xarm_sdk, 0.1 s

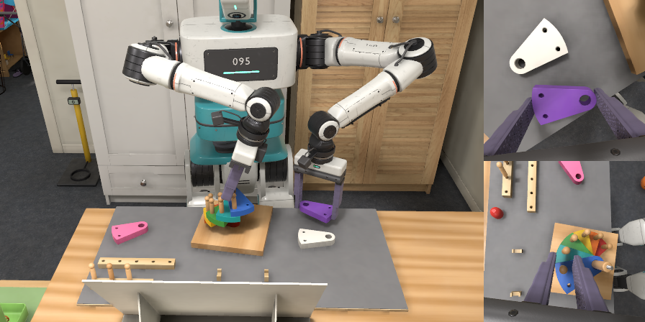R 461 -60 989, -13 -30 -94, -97 25 6, 27. L 379 184 852, 0 0 -100, -56 -83 0, 96. Base. Camera 1426 -102 1681, -84 7 -53, 9 100 -1
right.set_servo_cartesian([460.5, -59.9, 988.9, 176.6, -19.0, -103.5])
right.set_gripper_position(181)
left.set_servo_cartesian([379.1, 184.4, 852.1, -179.9, 0.2, -34.0])
left.set_gripper_position(636)
base.move(0.0, 0.0, 0.0)

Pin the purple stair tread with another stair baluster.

right.set_servo_cartesian([465.9, -95.2, 1018.8, 176.7, -19.0, -101.7])
left.set_servo_cartesian([380.8, 177.4, 906.4, -179.9, 0.2, -34.6])
left.set_gripper_position(573)
base.move(0.1, 0.0, 0.0)
